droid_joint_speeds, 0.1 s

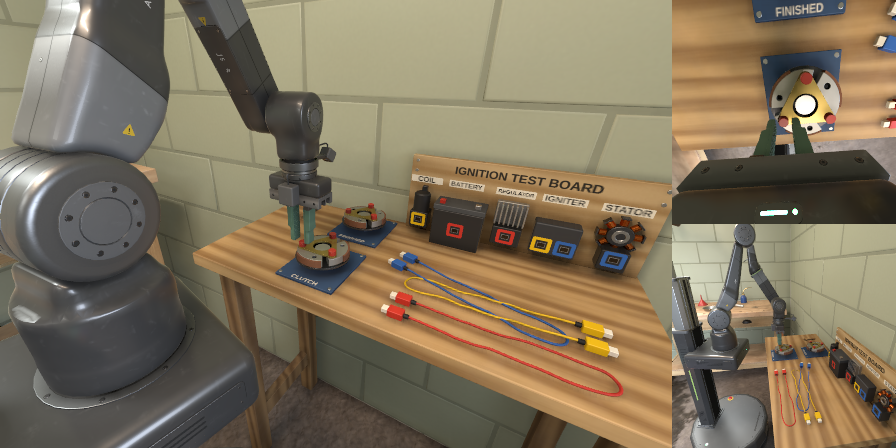R joints -18 31 118 0 31 4, 386 39 73, 0 0 -100, 24 -97 0, 22. Torso joints 475. Camera 39 -382 354, 66 62 -43, 69 -72 1

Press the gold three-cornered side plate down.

[-0.02, -0.51, 0.00, 0.00, 0.51, 0.03, 0.80, -0.001]
